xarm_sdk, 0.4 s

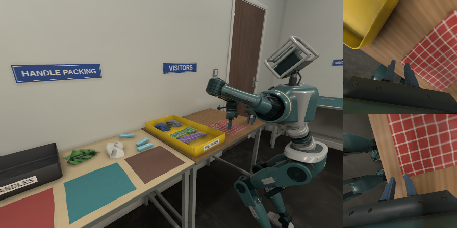R 283 -99 818, 3 24 -97, 100 -2 3, 25. L 306 165 854, 0 0 -100, 45 -89 0, 25. Base. Camera -260 1133 1287, 76 -58 -30, -62 -79 -2
right.set_servo_cartesian([282.8, -98.7, 818.0, 178.2, -13.8, 89.6])
right.set_gripper_position(194)
left.set_servo_cartesian([305.5, 165.4, 853.8, -180.0, 0.0, 26.8])
left.set_gripper_position(191)
base.move(0.0, 0.0, 0.0)

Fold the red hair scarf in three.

right.set_servo_cartesian([293.7, -102.2, 859.1, 179.1, -11.4, 89.6])
right.set_gripper_position(217)
left.set_servo_cartesian([317.8, 160.6, 886.5, -180.0, -1.4, 12.4])
left.set_gripper_position(224)
base.move(-0.1, 0.1, 0.0)
